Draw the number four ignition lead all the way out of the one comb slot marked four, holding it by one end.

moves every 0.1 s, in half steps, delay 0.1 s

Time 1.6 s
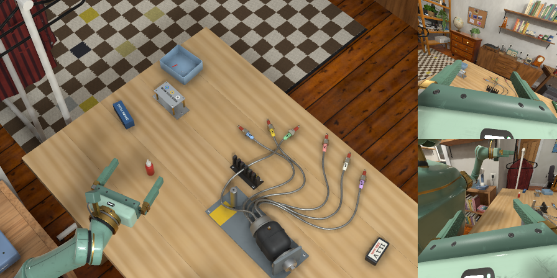C558 R537882349410507544542481589110e594925269 L442849444545507589589497455110e367897388

hold
L499498498 B500504497
B499513489
B498525478
L495502503 B498537469
R496498500 B498545463
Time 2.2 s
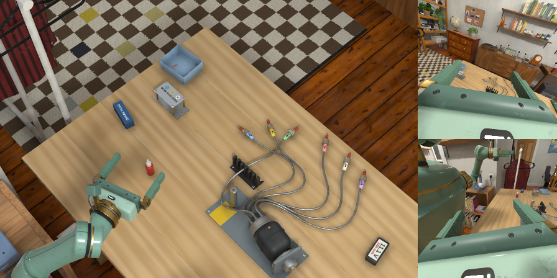C558 R534883349412507548546481587110e589925268 L443849448549507587587497451110e366897394

B498547460
B498546461
B498541465
B498532473
B499519484
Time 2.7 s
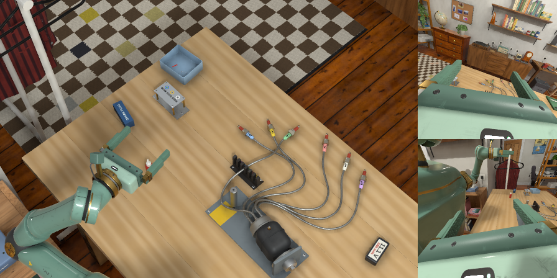C558 R523882355420507559557481580110e568925266 L447849465560507579580497440110e364897421

B499508492
B499504489
B497506478
B495510464
B494513452
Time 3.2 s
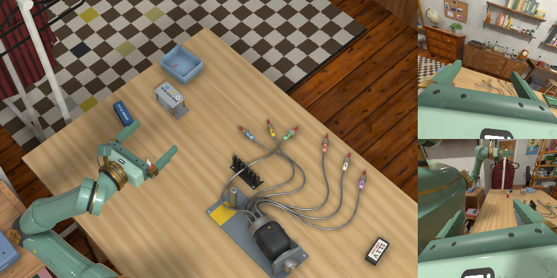C558 R523883352423507564562481576110e561925263 L453849467565507576576497435110e366897429

B493515442
B492517433
B491519428
B491521422
B491522421
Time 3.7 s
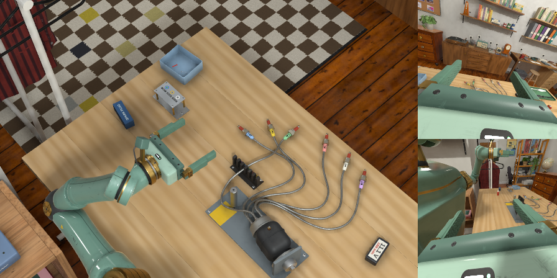C558 R521882336440507580578481560110e539925242 L480849464581507558559497419110e385897446

B491521424
B491520426
B492518434
B493516442
B494512453
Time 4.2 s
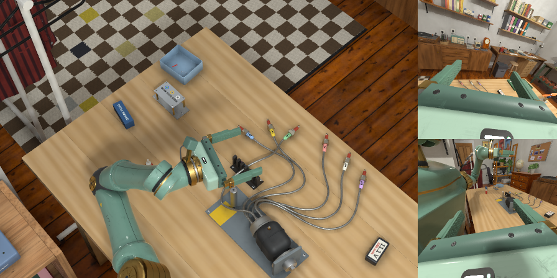C558 R515882319463507593591481538110e507925223 L509849454593507535536497407110e414897461

B496509464
B497506478
B499503490
hold
hold
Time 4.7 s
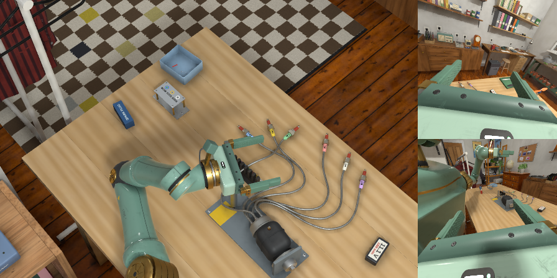C558 R512882314472507596594481529110e492925218 L518849448596507527527497404110e427897465

hold
hold
L503510512498498504500
L510526527495496508491
L518546550494492513500
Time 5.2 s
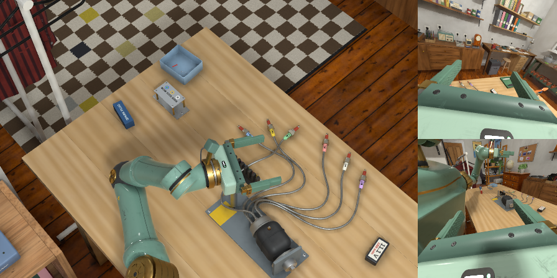C558 R512882314472507596594481529110e493925218 L519851450596509527528496404110e427897465

L523564570491488520487
L527576580490486521500
L526580583490486521493
L525582584491486520500
L524582582491488520493
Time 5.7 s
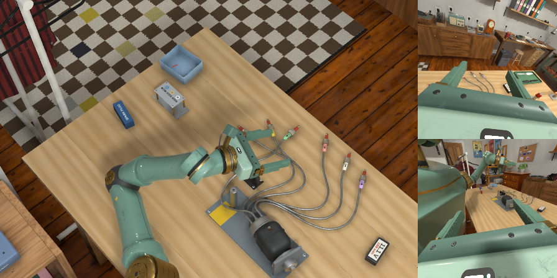C558 R513882314472507596594481529110e493925218 L526869469589527535538494408088e423899464

L523582580491488520500e498490501
L520584580491488520494e499486503
L519584578493488519500
L519584578494488516493
L519584578495490515500
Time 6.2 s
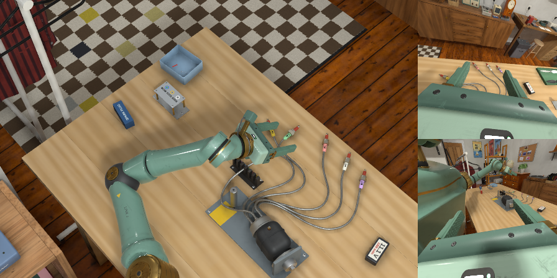C558 R513883314472507596594481529110e493926218 L532890490579545541548495413068e423898464

L518584576495490515494
L517586575494490513500
L515584573496490512494
L514584574496492512500
L513584572496492512495
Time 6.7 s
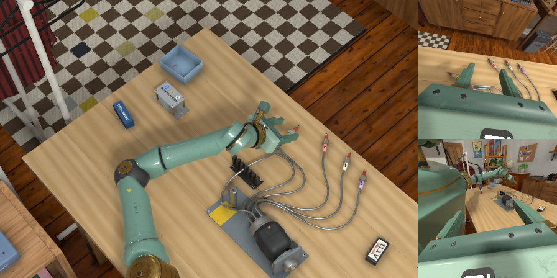C558 R513882314472507596594481529110e493926218 L537913510569556545556497417056e429896466

L511578566496492509500
L510570560498494508500
L507552545500496504500
L505534530500496504500
L502518515
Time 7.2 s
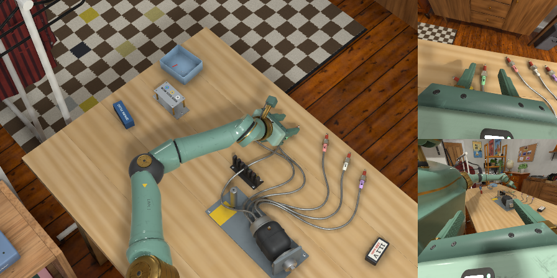C558 R513882314472507596594481529110e493926218 L540931525562562547560499420051e439893468

L502508506500500500497
hold
L500498500500500500500
hold
hold
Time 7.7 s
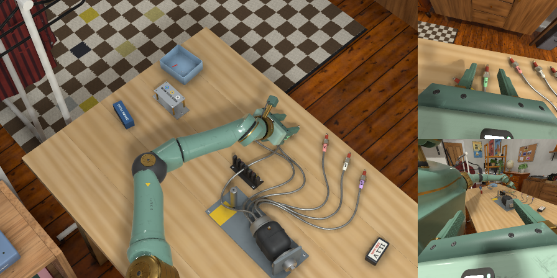C558 R513882314472507596594481529110e493926218 L540933526562563547561500421048e441892468

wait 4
L499498498
hold
hold
hold
L504514502
L508532502
L511546502
L511546502
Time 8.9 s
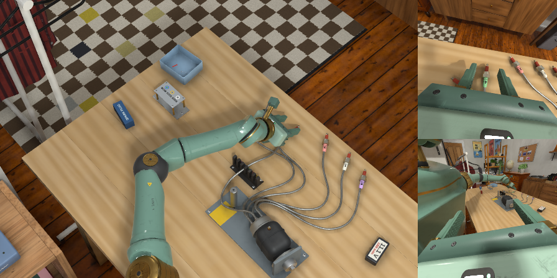C558 R513882314472507596594481529110e493926218 L541938526562563547561500421048e444891469

L506536501
L503524501
hold
hold
hold
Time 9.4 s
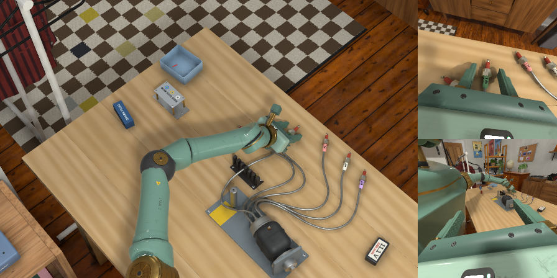C558 R513882314472507596594481529110e493926218 L543945527562563547561500421048e447890469

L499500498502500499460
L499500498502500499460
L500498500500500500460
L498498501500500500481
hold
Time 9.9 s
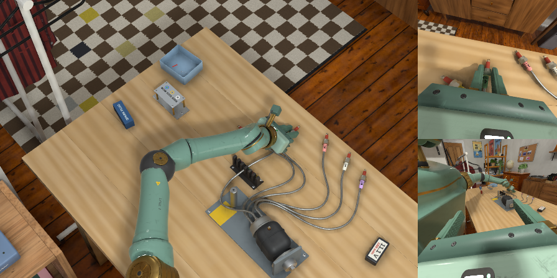C558 R513882314472507596594481529110e493926218 L543945527562563547561500421018e447890469

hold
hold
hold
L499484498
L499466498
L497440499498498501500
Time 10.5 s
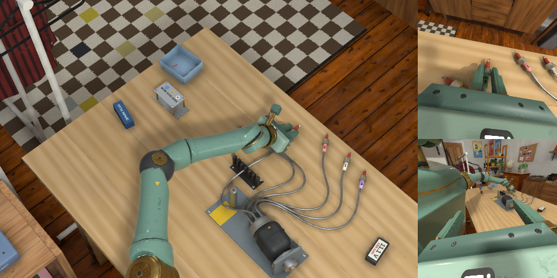C558 R513882314472507596594481529110e493926218 L543943527562563548561500421018e446891469

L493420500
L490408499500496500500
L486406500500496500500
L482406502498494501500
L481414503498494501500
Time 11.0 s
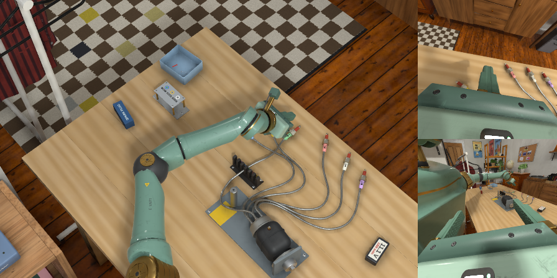C558 R513882314472507596594481529110e493926218 L540921527560563549563500422000e442892468

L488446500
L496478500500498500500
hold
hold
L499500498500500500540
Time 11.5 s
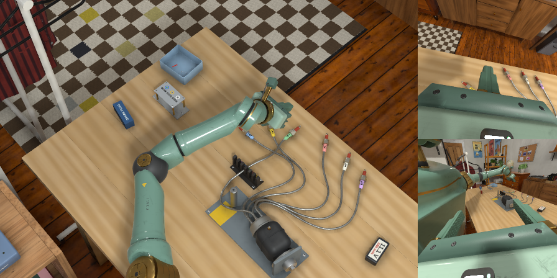C558 R513882314472507596594481529110e493926218 L538912527559564550565500424000e442891468

L499510498500500500540
L501526497500502500540
L504546495500504500514
L506562494502504499500
L507566493502504499500
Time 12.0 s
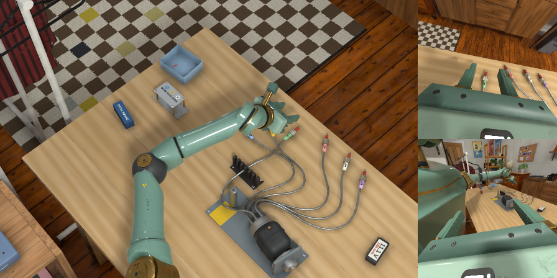C558 R513882314472507596594481529110e493926218 L539919526560564549564500423048e442892468

L505562492500504500500
L503548493500504500500
L501532497
L501518497
L501508497500502500500
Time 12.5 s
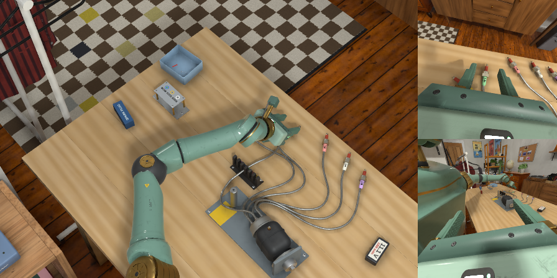C558 R513882314472507596594481529110e493926218 L540932525561563548562500421048e441894468

hold
hold
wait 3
L498500501
hold
L498498501
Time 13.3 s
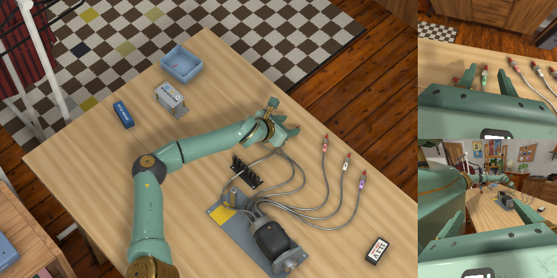C558 R513882314472507596594481529110e493926218 L540933525561563547561500421048e441894468

hold
hold
L501510502
L508522505
L511534507
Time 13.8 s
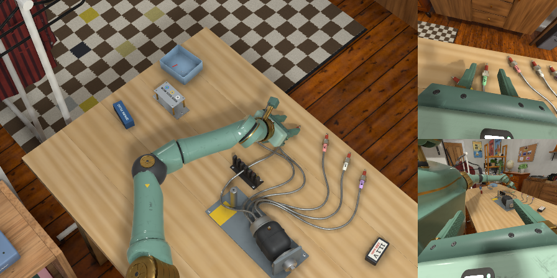C558 R512882314472507596594481529110e493926218 L540934525561563547561500421048e441894468

L513540509
L507540507
L506534506
L504524502
L503516501
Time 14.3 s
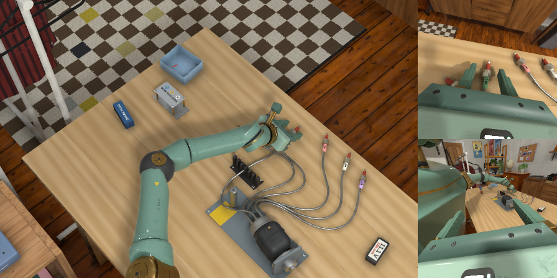C558 R513882314472507596594481529110e493926218 L543944527561563547561500421048e447891469

hold
hold
hold
L498500501500500500460
L498500501500500500460
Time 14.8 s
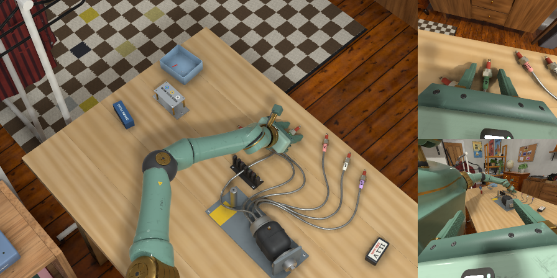C558 R513882314472507596594481529110e493926218 L544946527561563547561500421048e448890469

L500498500500500500460
L500498500500500500481
hold
hold
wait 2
L499490498
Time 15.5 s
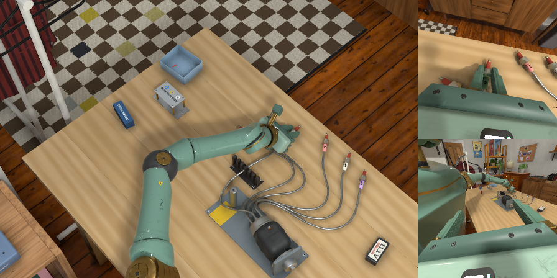C558 R513882314472507596594481529110e493926218 L544946527561563547561500421018e449890469

L497478499
L496460500
L497446499
L494432499498498501500
L491420501
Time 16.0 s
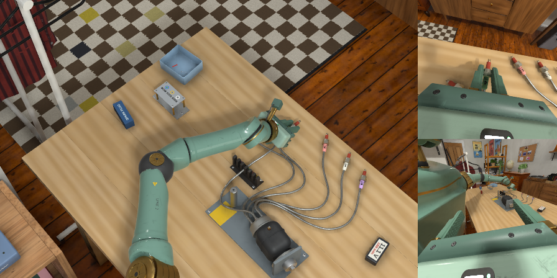C558 R513882314472507596594481529110e493926218 L543937527561563547561500421018e446892469

L488418500500496500500
L487420501500494500500
L484422501500494500500
L482428502498494501500
L484444501
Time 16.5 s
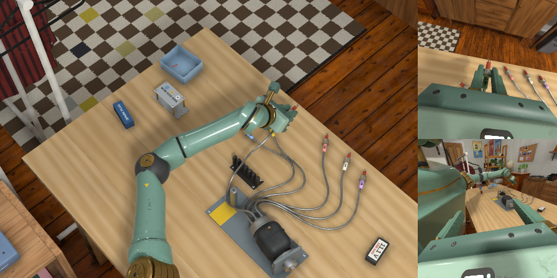C558 R513882314472507596594481529110e493926218 L540916527559564549564500423018e443893468

L489462502500496500500
L494482502
hold
hold
hold
L484498505498496501500e494496502
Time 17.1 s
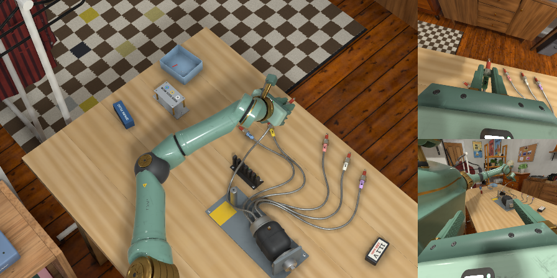C558 R513882314472507596594481529110e493926218 L538910528558564550566500425018e443892468

L465498515498492501500
L435498525498486501500
L413498534499480503500
L397502535499476503500
L392506531497476502500
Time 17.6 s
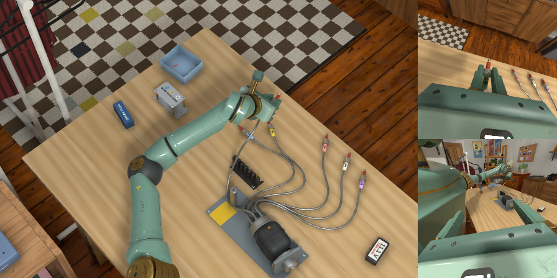C558 R513882314472507596594481529110e493926218 L525909533552565555573500431018e437895468

L389512523497476502500
L387518512498474504500e439526479
L393530499499476503500e433528473
L399548490498478501500e428524468
L423570490498482501500e437520469
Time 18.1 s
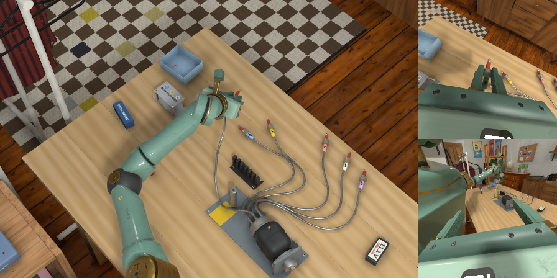C558 R512883314472507596594481529110e493926218 L495915537537567565587500450018e418905461

L441590492498486501500
L462598496498490501500
L477594498498494501500
L487580499498496501500e491522486
L494562499e493508493
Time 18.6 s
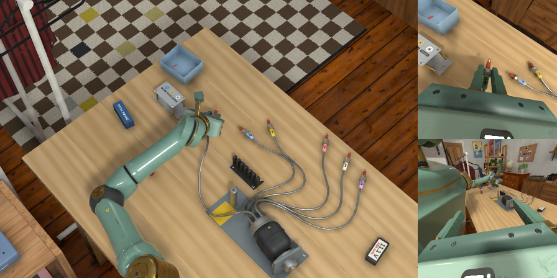C558 R513882314472507596594481529110e493926218 L483936536530568567591500459018e411912455

L497544499500498500500e495502496
L497526499e499502498
L497510499
hold
hold
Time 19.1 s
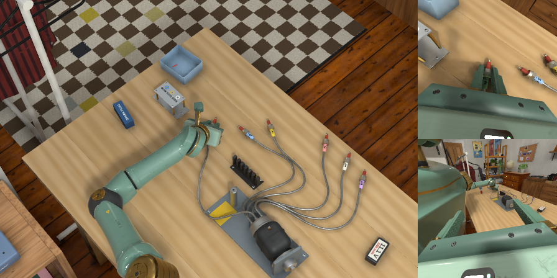C558 R512882314472507596594481529110e493925218 L482946536529568568592500461018e410913454

L500500500500500500530
L500498500
hold
L500492500
L498476497
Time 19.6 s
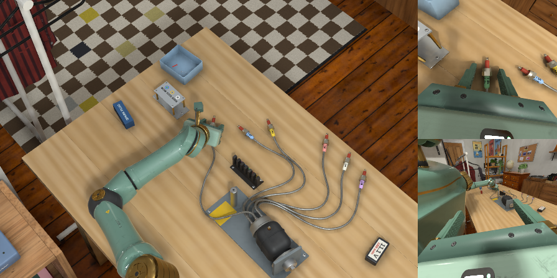C558 R513882314472507596594481529110e493925218 L482946536529568568592500461048e410913454

L495456489
L489436476
L485422465
L482422457
L481434455
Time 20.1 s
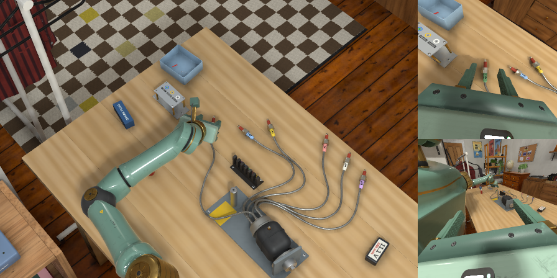C558 R512882314472507596594481529110e493925218 L480929529529567568592500461048e405908453

L485454465
L489472476
L494488490
hold
hold
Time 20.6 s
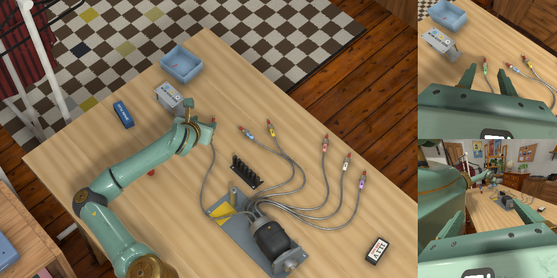C558 R512882314472507596594481529110e493925218 L477922523529568568592500461048e401905451

L499498498
L499498498
hold
hold
hold
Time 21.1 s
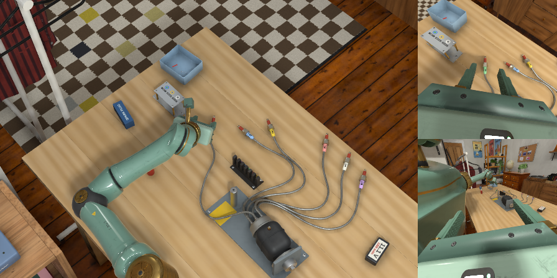C558 R512882314472507596594481529110e493925218 L477922523529568568592500461048e401905451

hold
hold
hold
hold
hold
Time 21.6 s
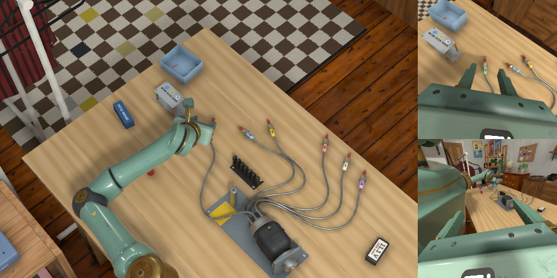C558 R513882314472507596594481529110e493925218 L477922523529568568592500461048e401905451

done
